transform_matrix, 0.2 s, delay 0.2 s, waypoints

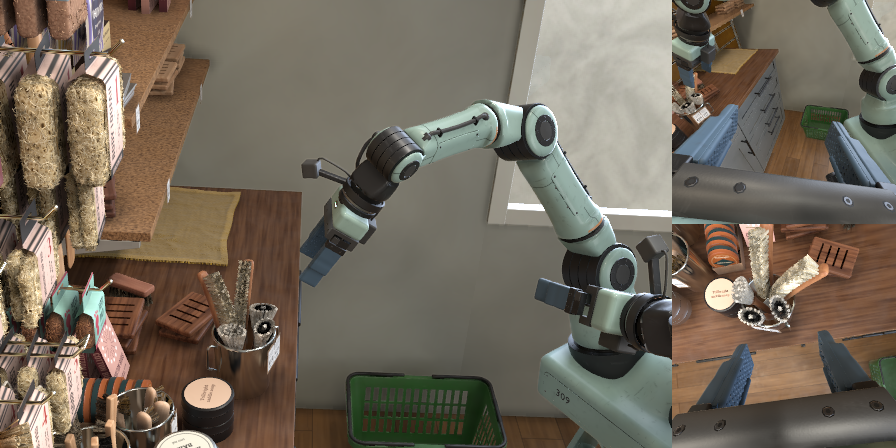R 503 -299 226, 43 -27 -86, -52 -85 1, 70. L 316 60 319, -19 -92 -36, -91 30 -29, 94. Camera 1131 655 932, -50 -72 -48, -84 54 6
right matrix: 0.740 -0.521 0.425 0.503 -0.443 -0.854 -0.274 -0.299 0.506 0.015 -0.863 0.226; gripper: 0.070
left matrix: -0.374 -0.908 -0.191 0.316 -0.267 0.303 -0.915 0.060 0.888 -0.291 -0.355 0.319; gripper: 0.094

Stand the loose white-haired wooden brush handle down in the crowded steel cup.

right matrix: 0.742 -0.521 0.421 0.501 -0.444 -0.853 -0.273 -0.297 0.502 0.015 -0.865 0.229
left matrix: -0.374 -0.908 -0.191 0.316 -0.267 0.302 -0.915 0.059 0.888 -0.291 -0.355 0.319
